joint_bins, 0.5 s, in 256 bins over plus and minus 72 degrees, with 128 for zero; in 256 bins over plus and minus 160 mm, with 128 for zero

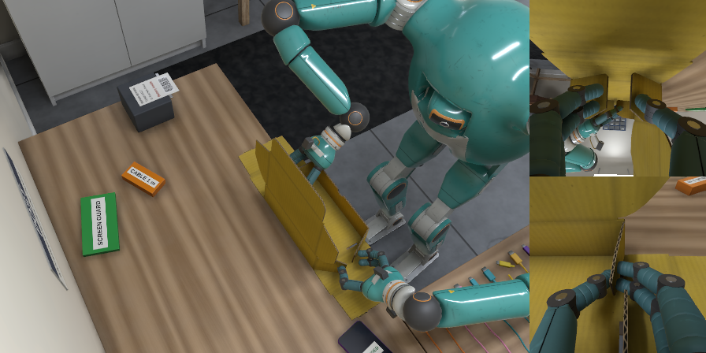R joints 113 53 -104 129 -158 87 30, 547 -101 34, 83 -3 -55, -3 -100 -1, 0, tips 0 -10 145, 12 5 144, -12 3 146. L joints 76 65 -46 79 -53 72 14, 559 165 44, -8 -79 -61, 100 -9 -1, 38, tips 0 29 145, 12 -24 145, -12 -29 146. Torso joints 382. Base. Camera 1042 440 1199, -33 -43 -84, -81 59 2

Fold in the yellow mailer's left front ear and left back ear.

128 128 128 128 128 128 128 0 128 128 128 128 128 128 128 128 128 128 128 128 129 128 128 129 43 128 132 130 128 127 130 128 127 130 128 128 128 128
